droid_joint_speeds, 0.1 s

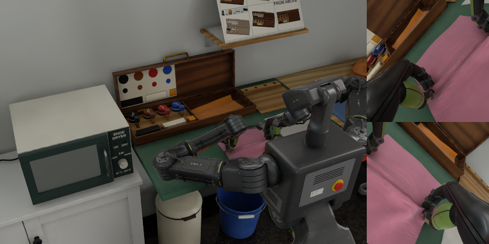R joints 101 44 -95 142 -121 86 -87, 363 -100 14, 1 1 -100, 99 15 1, 0, tips 16 44 121, 23 61 125, 6 58 124, -10 42 56, -22 42 51. L joints 71 42 -64 139 54 -99 70, 374 98 14, 0 0 -100, -97 26 0, 4, tips 16 -40 123, 23 -60 125, 6 -59 124, -10 -41 58, -21 -41 52. Torso joints 278. Base. Camera -753 804 1056, 76 -33 -57, -40 -92 0

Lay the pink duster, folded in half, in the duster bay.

[0.00, 0.00, 0.00, 0.00, 0.00, 0.00, 0.00, 0.94, 0.000, 0.000, 0.000, 0.000, 0.000, 0.000, 0.000, 0.000, 0.000, 0.000, -0.010, 0.020, 0.000, 0.000, 0.010, 0.00, 0.00, 0.00, 0.00, 0.00, 0.00, 0.00, 0.94, 0.000, 0.000, 0.000, 0.000, 0.000, 0.000, 0.000, 0.000, 0.000, 0.000, 0.000, 0.000, -0.003, 0.000, 0.013, 0.000, 0.000, 0.000, 0.00]
